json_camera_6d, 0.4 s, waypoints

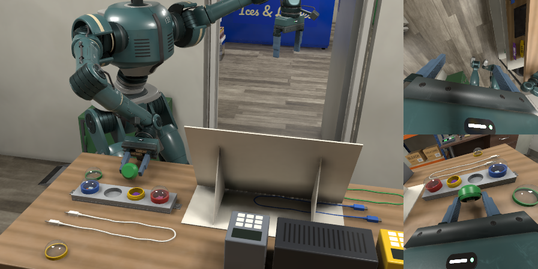R -213 109 1327, -20 70 -68, -98 -10 18, 50. L 299 -293 1530, -1 90 43, -73 29 -62, 110. Base. Camera 1492, 1 -90 -43
{"right": {"position": [-0.213, 0.109, 1.327], "rotation": [-0.059, -0.704, -0.707, -0.978, -0.103, 0.184], "gripper": 0.050}, "left": {"position": [0.299, -0.293, 1.530], "rotation": [0.688, 0.321, -0.651, -0.725, 0.293, -0.623], "gripper": 0.110}, "base": [0.000, 0.000, 0.000]}

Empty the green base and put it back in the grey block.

{"right": {"position": [-0.215, 0.109, 1.327], "rotation": [-0.058, -0.702, -0.709, -0.977, -0.107, 0.186], "gripper": 0.048}, "left": {"position": [0.298, -0.294, 1.530], "rotation": [0.689, 0.320, -0.651, -0.725, 0.293, -0.623], "gripper": 0.110}, "base": [0.000, 0.000, 0.000]}
